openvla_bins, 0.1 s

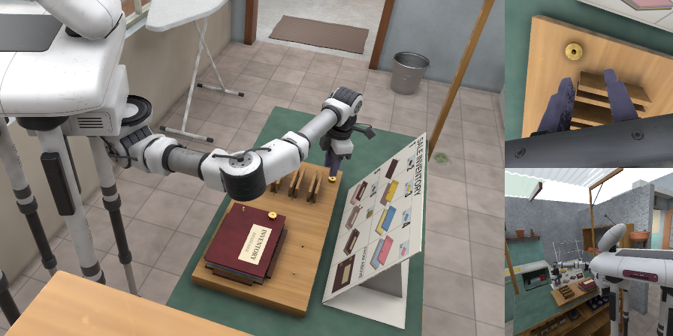R 227 -1 1276, -7 76 65, 20 65 -74, 34. Camera 916, 6 -76 -65

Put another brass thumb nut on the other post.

132 128 132 128 118 119 78
